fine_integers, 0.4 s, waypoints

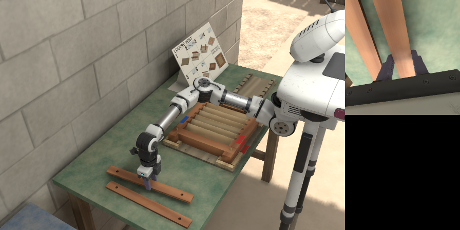R 629 427 32, 0 0 -100, 10 -100 0, 39. Base. Camera -38 1237 1171, 45 -66 -60, -84 -53 -4
62908,42664,3197,31362,1554,-47,3932,0,0,0

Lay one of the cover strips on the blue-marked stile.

63938,35831,8563,31017,4725,-45,0,-4,-36,-1
